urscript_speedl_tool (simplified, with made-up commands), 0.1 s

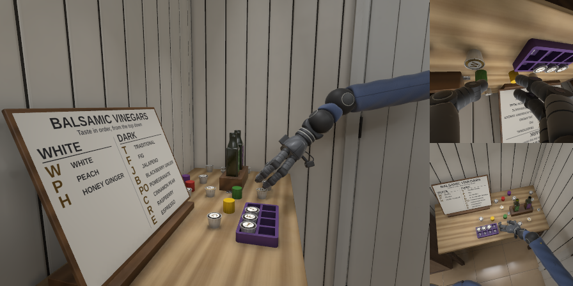R 152 231 742, -72 68 -14, -2 -22 -98, 50, tips 0 -37 177, 15 35 178, -15 35 178. Base. Camera 1145, 0 15 99, 100 0 0

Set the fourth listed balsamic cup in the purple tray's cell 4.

speedl(in_tool([0.007, -0.173, -0.059, 0.51, -0.09, 0.45]), a=5)
rq_move(172)
set_thumb([0.000, 0.000, 0.000])
set_index([0.000, 0.000, 0.000])
set_middle([0.000, 0.000, 0.000])
set_base([0.000, 0.000, 0.00])
